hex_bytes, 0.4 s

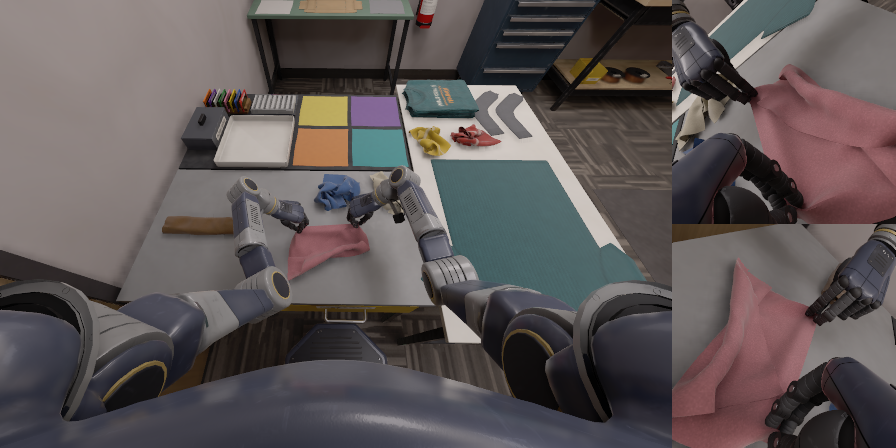R 82 716 415, -1 100 2, -100 0 -8, 0, tips 15 43 124, 25 56 126, 8 55 126, -10 43 56, -22 42 51. L -140 716 391, 1 100 2, -100 1 -8, 0, tips 14 -46 123, 24 -55 126, 6 -58 125, -11 -43 56, -22 -42 51. Base. Head 0 60. Camera 1529, 0 87 50, 100 0 0

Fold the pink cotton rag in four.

8497C656881D70A848FFF80080080080080080080080080080080080080080080080F7A856A80A71984DFFF800800800800800800800800800800800800800800800800800800800800
